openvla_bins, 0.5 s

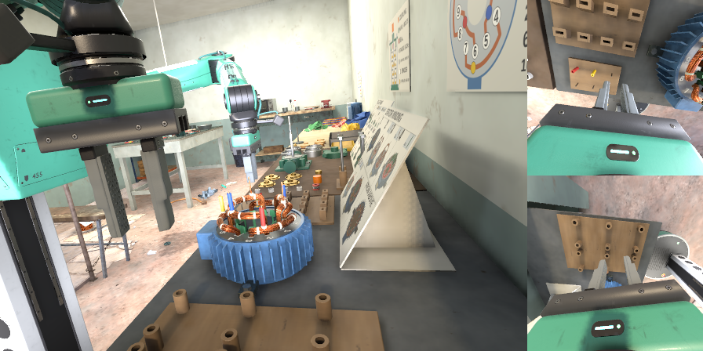R -113 40 280, 14 96 23, -99 14 -1, 32. L -31 3 832, 13 96 24, -23 26 -94, 21. Base. Camera 1122, -13 -96 -23

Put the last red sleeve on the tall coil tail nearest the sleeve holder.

128 127 129 128 128 128 75 141 143 209 125 129 128 49 128 128 128
